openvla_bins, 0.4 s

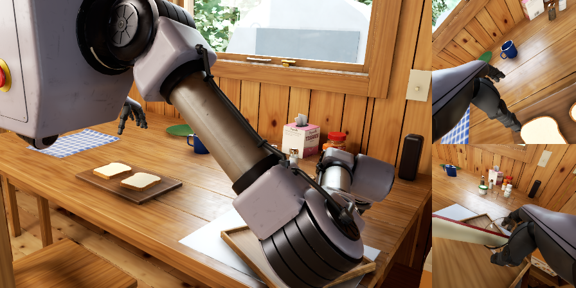R 263 173 907, -30 79 53, 49 -35 80, 70, tips 16 6 125, 25 93 127, 5 89 125, -15 89 122, -37 89 109. L -310 -58 1442, -2 95 30, -58 23 -78, 96, tips 15 12 123, 26 -105 124, 5 -106 125, -16 -106 122, -40 -102 103. Base. Camera 548, 2 -95 -30

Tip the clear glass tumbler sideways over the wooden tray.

125 135 131 108 145 76 149 127 127 129 128 129 128 128 128 128 128 128 128 128 128 128 128 128 128 128 128 128 255 128 128 128 128 128 128 128 128 128 128 128 128 128 128 128 128 128 128
